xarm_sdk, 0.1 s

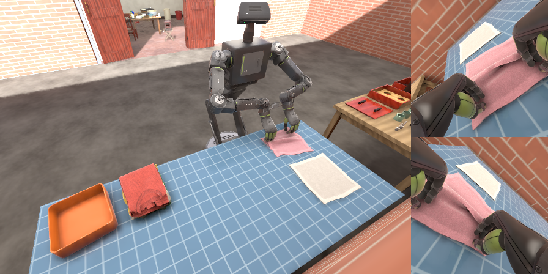R 453 -52 797, 1 0 -100, 100 1 1, 7, tips 15 37 125, 21 59 126, 4 59 125, -12 59 122, -28 61 110. L 451 103 797, 0 1 -100, -100 -3 0, 8, tips 15 -36 124, 21 -58 126, 4 -58 125, -12 -59 122, -28 -60 109. Base. Camera 1078 -784 1607, -67 31 -68, 42 91 0
right.set_servo_cartesian([453.2, -52.4, 797.5, 179.7, 0.0, 90.6])
right.set_gripper_position(63)
right.move_thumb(15.3, 36.7, 124.7)
right.move_index(21.4, 59.0, 125.6)
right.move_middle(4.0, 58.6, 125.5)
right.move_ring(-12.5, 59.1, 121.8)
right.move_little(-28.0, 61.3, 109.6)
left.set_servo_cartesian([451.4, 102.9, 797.2, 179.8, 0.4, -88.2])
left.set_gripper_position(68)
left.move_thumb(14.6, -35.7, 124.3)
left.move_index(20.9, -58.3, 125.5)
left.move_middle(4.1, -58.5, 125.2)
left.move_ring(-12.2, -59.3, 121.9)
left.move_little(-27.6, -60.5, 109.4)
base.move(0.0, 0.0, 0.0)

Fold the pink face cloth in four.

right.set_servo_cartesian([442.5, -52.9, 795.9, 179.7, 0.0, 90.6])
right.set_gripper_position(81)
right.move_thumb(15.7, 35.4, 125.1)
right.move_index(21.7, 59.3, 125.6)
right.move_middle(4.0, 58.8, 124.9)
right.move_little(-27.9, 61.4, 109.6)
left.set_servo_cartesian([442.1, 102.6, 795.6, 179.7, 0.4, -88.3])
left.set_gripper_position(74)
left.move_thumb(14.3, -35.1, 124.4)
left.move_index(20.9, -58.4, 125.9)
left.move_middle(4.1, -58.9, 125.1)
left.move_ring(-12.2, -59.3, 122.0)
left.move_little(-27.6, -60.4, 109.4)
